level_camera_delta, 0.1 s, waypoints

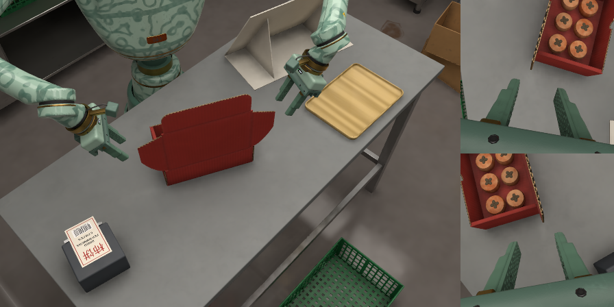R -269 909 678, 46 88 10, 25 -2 -97, 45. L 143 908 820, -44 88 -19, -40 0 92, 45. Base. Camera 1113, 0 81 59, 100 0 0

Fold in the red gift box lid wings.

R550515515500501501500 L455520480501499499500 B500500500
